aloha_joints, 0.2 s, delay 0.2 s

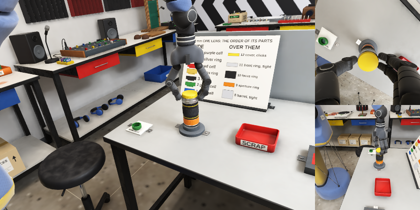R joints -26 140 3 118 -41 25 -143, 628 -500 152, -1 0 -100, 27 -96 0, 56, tips 0 -39 176, 15 39 178, -15 39 178. Torso joints 563. Camera -87 -674 468, 83 35 -43, 33 -93 -12
[-0.452, 2.449, 0.044, 2.060, -0.715, 0.433, -2.497, 0.37, 0.000, -0.039, 0.176, 0.015, 0.039, 0.178, -0.015, 0.039, 0.178, 0.563]

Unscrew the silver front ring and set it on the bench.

[-0.460, 2.386, 0.114, 2.054, -0.813, 0.414, -1.813, 0.40, 0.000, -0.042, 0.176, 0.015, 0.040, 0.178, -0.015, 0.040, 0.178, 0.562]
